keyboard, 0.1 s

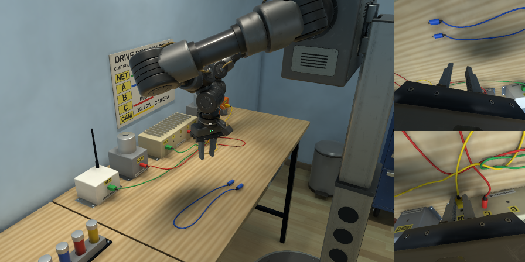R 22 630 1392, -26 95 15, -50 0 -86, 16. L 32 550 994, -5 99 9, -88 0 -48, 30. Base. Camera 681, 0 42 91, 100 0 0

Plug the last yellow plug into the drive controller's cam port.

R> a2 w1 x16
